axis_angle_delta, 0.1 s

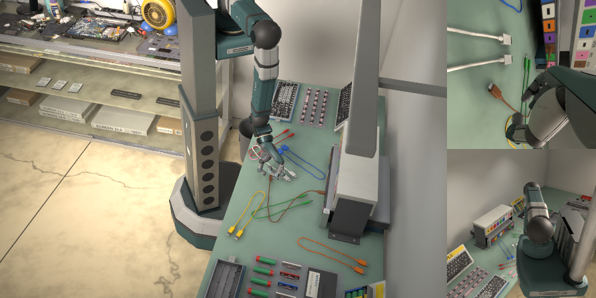R 33 -503 35, -49 -41 -77, 64 -77 0, 13, tips 17 27 106, 17 67 107, 6 44 74. Base. Camera -495 -1496 1255, 24 68 -69, 95 -33 0

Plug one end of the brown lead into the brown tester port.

position: 1.5 0.8 -1.9; rotation: 0.01 -0.01 1.00 1.4; gripper: 1.3; thumb: 0.0 -0.1 0.0; index: 0.0 0.0 0.0; middle: 0.0 0.0 0.0
base: 0.0 0.0 0.0
